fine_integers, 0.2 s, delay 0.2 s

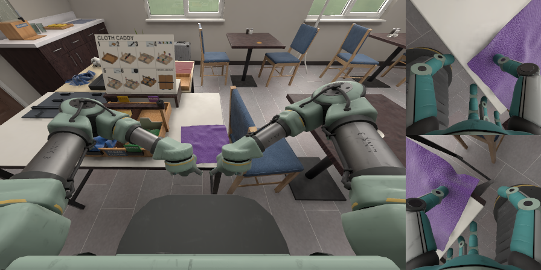R 408 -95 -10, 39 0 -92, -92 0 -39, 100, tips 0 -59 147, 50 29 147, -50 29 147. L 405 66 -6, 39 0 -92, 92 -1 39, 81, tips 0 49 147, 41 -24 146, -42 -24 147. Base. Head 0 48. Camera 104 0 536, 67 0 -75, 0 -100 0
40824,-9467,-954,-19957,20044,-4091,10037,0,-5889,14660,5021,2897,14710,-4996,2885,14687,40513,6605,-552,20110,19925,4077,8057,0,4896,14663,4141,-2389,14647,-4174,-2388,14668,0,0,0,0,8373

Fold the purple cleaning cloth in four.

40697,-9376,-919,-19970,20058,-4069,9398,0,-5438,14659,4721,2694,14708,-4696,2682,14686,40403,6686,-552,20133,19941,4050,7285,0,4490,14639,3791,-2189,14597,-3824,-2187,14618,2,-1,0,-10,8374
